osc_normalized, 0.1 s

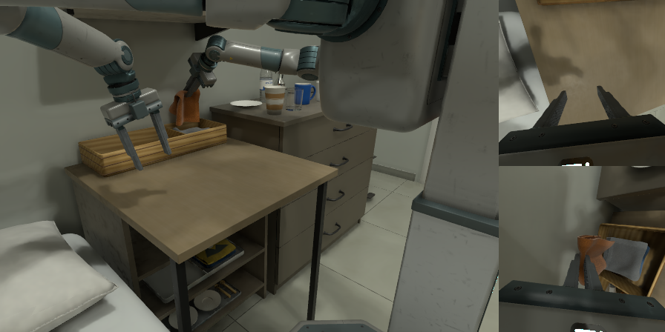R 919 -163 972, 75 0 -66, -66 0 -75, 11. L 545 221 883, 0 -26 -97, -5 -97 26, 75. Base. Camera -176 597 1160, 65 -67 -37, -72 -70 -1

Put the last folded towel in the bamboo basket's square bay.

[0.015, 0.002, -0.008, 0.000, 0.000, 0.000, 0.86, 0.000, 0.000, 0.000, 0.000, 0.000, 0.000, -0.18, 0.000, 0.000, 0.000]
